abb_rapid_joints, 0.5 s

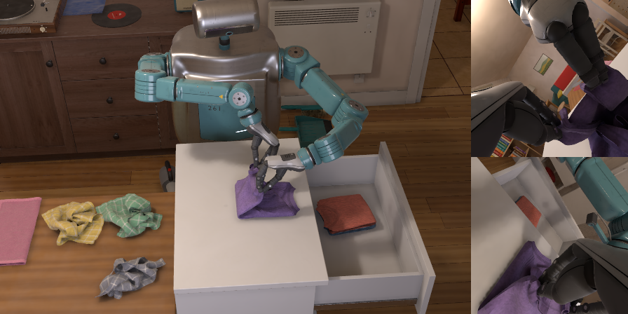R joints 124 3 -95 82 95 -64 -4, 519 88 322, 31 -27 -91, 22 95 -20, 0, tips 14 38 125, 21 50 125, 6 49 125. L joints 88 34 -59 70 124 -62 -66, 621 88 323, 23 -50 -84, 0 86 -51, 0, tips 15 -37 125, 22 -51 126, 6 -51 126. Torso joints 242. Base. Camera 1986 -29 1600, -76 2 -65, 5 100 -2
T_ROB_R: MoveAbsJ [124.0,3.1,-95.5,81.9,94.7,-63.7,-3.9], vmax, fine, tool0;
T_ROB_R: g_MoveTo 0.0;
T_ROB_R: Set_thumb [13.9,37.7,124.9];
T_ROB_R: Set_index [21.3,49.5,125.4];
T_ROB_R: Set_middle [6.4,48.6,124.9];
T_ROB_L: MoveAbsJ [87.9,33.7,-58.7,69.7,123.8,-62.0,-66.2], vmax, fine, tool0;
T_ROB_L: g_MoveTo 0.0;
T_ROB_L: Set_thumb [14.7,-37.2,125.5];
T_ROB_L: Set_index [21.6,-51.3,126.0];
T_ROB_L: Set_middle [6.1,-50.5,126.4];
Set_torso [242.1];
Set_base [0.0,0.0,0.0];

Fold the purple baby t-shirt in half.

T_ROB_R: MoveAbsJ [119.4,-7.8,-93.6,72.3,87.8,-69.4,-2.1], vmax, fine, tool0;
T_ROB_R: Set_thumb [19.7,75.4,105.4];
T_ROB_R: Set_index [18.1,24.0,111.6];
T_ROB_R: Set_middle [4.9,37.8,118.5];
T_ROB_L: MoveAbsJ [81.5,35.2,-54.1,61.4,134.3,-69.3,-78.8], vmax, fine, tool0;
T_ROB_L: g_MoveTo 0.3;
T_ROB_L: Set_thumb [19.8,-77.0,104.6];
T_ROB_L: Set_index [18.0,-25.1,112.2];
T_ROB_L: Set_middle [4.7,-36.9,118.5];
Set_torso [241.0];
